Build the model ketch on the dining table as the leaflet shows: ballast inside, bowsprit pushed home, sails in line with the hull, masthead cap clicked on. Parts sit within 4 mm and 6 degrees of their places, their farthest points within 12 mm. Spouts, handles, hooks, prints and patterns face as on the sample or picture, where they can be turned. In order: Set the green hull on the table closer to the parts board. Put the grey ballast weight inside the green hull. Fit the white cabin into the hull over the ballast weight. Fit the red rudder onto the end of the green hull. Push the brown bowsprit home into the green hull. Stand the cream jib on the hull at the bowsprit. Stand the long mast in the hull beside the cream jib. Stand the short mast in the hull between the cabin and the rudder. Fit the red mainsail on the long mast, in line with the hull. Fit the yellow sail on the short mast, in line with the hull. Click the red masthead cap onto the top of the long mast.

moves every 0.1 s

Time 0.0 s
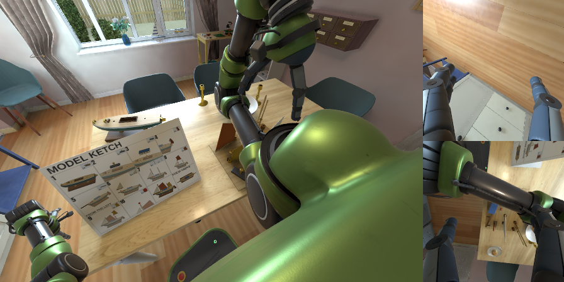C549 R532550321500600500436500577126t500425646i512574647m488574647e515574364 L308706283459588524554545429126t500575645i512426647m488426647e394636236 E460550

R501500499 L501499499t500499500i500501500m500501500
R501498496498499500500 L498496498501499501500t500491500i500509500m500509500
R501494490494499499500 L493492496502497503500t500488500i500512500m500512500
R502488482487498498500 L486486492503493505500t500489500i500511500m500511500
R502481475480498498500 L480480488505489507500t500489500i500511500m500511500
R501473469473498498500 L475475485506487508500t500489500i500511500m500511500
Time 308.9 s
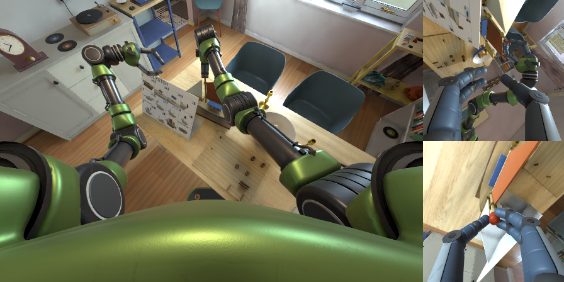C566 R487641422496600493502493400007t500486644i512510646m488511646e521598327 L436611398584554504532445577024t500521645i512480646m488481646e415624309 E500566

hold
hold
hold
R502503498t500522489i500481491m500480490
R502505498t500529483i500476487m500475486
R502507498i500475487
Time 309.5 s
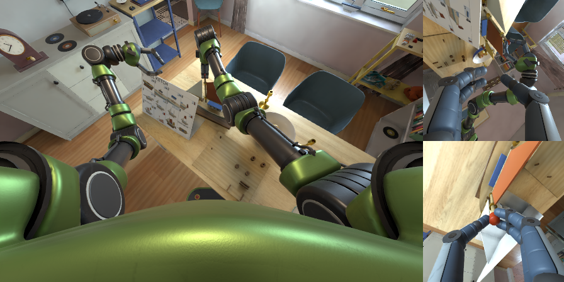C566 R487642422495600493502493400005t500487644i512510646m488510645e521598327 L436611398584554504532445577024t500521645i512480646m488481646e415624309 E500566

R502507498
R501507498i500475487m500475487
hold
hold
hold
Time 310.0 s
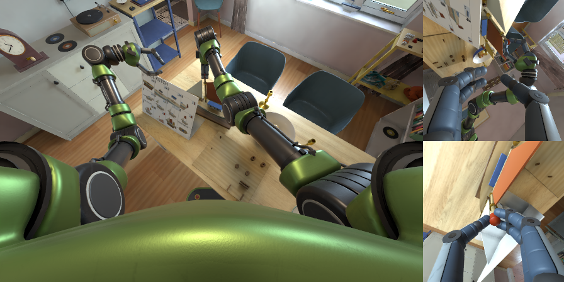C566 R487643422495600494502494400005t500488643i512509646m488510645e521598328 L436611399584554504532445577024t500521645i512480646m488481646e415624309 E500566

R502504496
R503502494
R503501493
R503500493
R502499494
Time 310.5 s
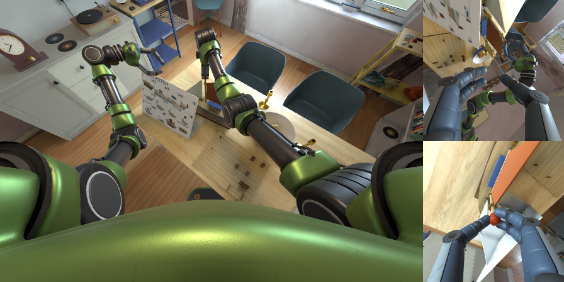C566 R488642420496600493502493400005t500488643i512509646m488510645e521600327 L436611399584554504532445577024t500521645i512480646m488481646e415624309 E500566

Rt500521490i500481491m500481491
Rt500507497i500493497m500493497
Rt500499500i500501500m500501500
Rt500498500i500502500m500502500
Rt500498500i500503500m500503500
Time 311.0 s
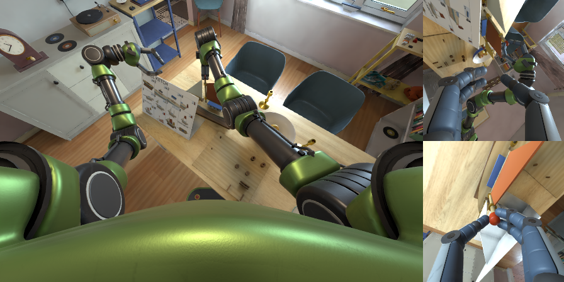C566 R488642420496600493502493400010t500485644i512512646m488513646e521601326 L436611398584554504532445577024t500521645i512480646m488481646e415624309 E500566

Rt500497500i500504500m500503500
R502500499t500491501i500511500m500509500
Rt500491501i500513500m500511500
Rt500495501i500513500m500510500
Rt500498501i500504501m500504501
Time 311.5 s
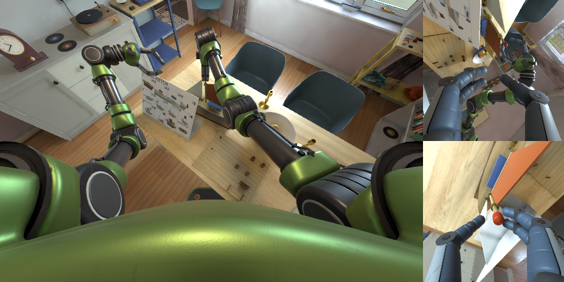C566 R488643420496600493502493400031t500477645i512525646m488524646e521601326 L436611398584554504532445577024t500521645i512480646m488481646e415624309 E500566

Ri500499501m500500501
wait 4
R502499498t500505500i500494500m500494500
R503499497
Rt500505500i500494500m500494500
Rt500505500i500494500m500494500
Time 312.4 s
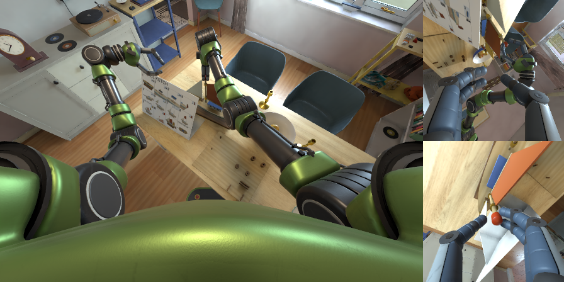C566 R488643419496600493502493400020t500481646i512518647m488518647e522601325 L436611398584554504532445577024t500521645i512480646m488481646e415624309 E500566

Rt500505500i500494500m500494500
Rt500505500i500494500m500494500
Rt500505500i500494500m500494500
Rt500501500i500499500m500494500
Rt500504498i500496498m500496498
Rt500508496i500493497m500494497
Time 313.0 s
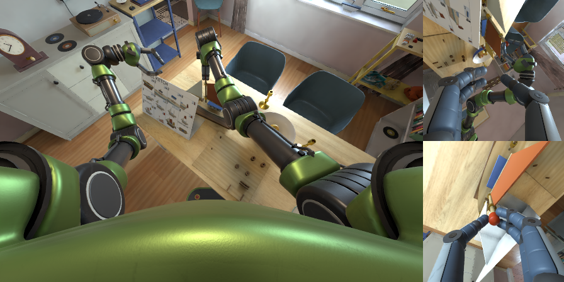C566 R488642419496600493502493400010t500485646i512512647m488511647e522601326 L436611398584554504532445577024t500521645i512480646m488481646e415624309 E500566

Rt500509496i500493497
R502499499500499500500
R502499498500497500500
R502499498500496500500
R502499498500495500500
